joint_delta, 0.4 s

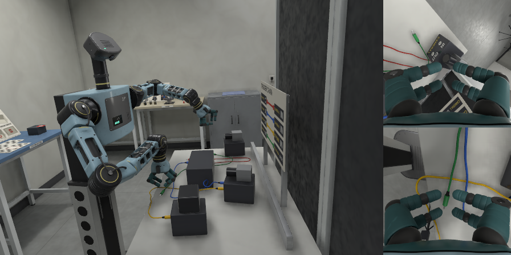R joints 36 27 -73 119 43 -99 71, 304 -33 878, 0 4 -100, 99 15 1, 16, tips 19 -16 109, 19 16 109, -19 16 109, -19 -16 109. L joints 61 97 -70 125 57 -63 -91, 462 447 1048, 51 25 -82, 50 69 52, 16, tips 19 16 109, 19 -16 109, -19 -16 109, -19 16 109. Torso joints 776. Base. Camera 747 -1011 1434, -27 93 -26, 96 26 -8

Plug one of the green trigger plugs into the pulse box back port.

R483495505488481505548501t500500500i500500500m500500500r500500500 L500500500500500500501500t500500500i500500500m500501500r500500500 B500500500
